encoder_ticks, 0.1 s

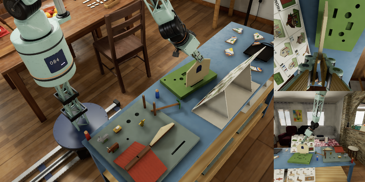R joints -24 55 99 -98 -28 49, 797 524 225, 11 57 -82, -98 18 0, 7. Torso joints 355. Camera 1349 -369 1064, -55 43 -72, 70 71 -11
1770,2668,3178,937,1724,2608,7,355

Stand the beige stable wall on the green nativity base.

1770,2672,3178,945,1725,2599,0,355
